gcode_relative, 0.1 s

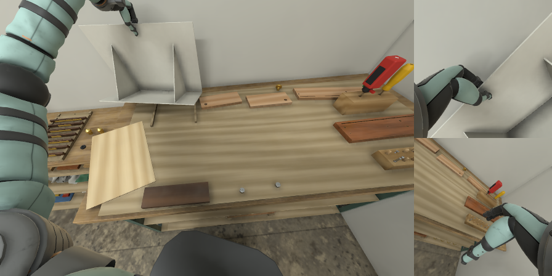R 351 -457 286, -1 0 -100, 100 0 -1, 81, tips 13 -10 103, 18 89 104, 3 90 105. L 691 431 326, 24 2 -97, -96 -11 -24, 0, tips 13 -34 104, 18 -43 105, 4 -43 105. Base. Head 15 42. Camera 162 22 480, 59 19 -78, 26 -97 -4

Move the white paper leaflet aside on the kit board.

T2 G91 G1 X5.5 Y8.3 Z-2.9 A-0.3 B0.3 C3.0 S0.2
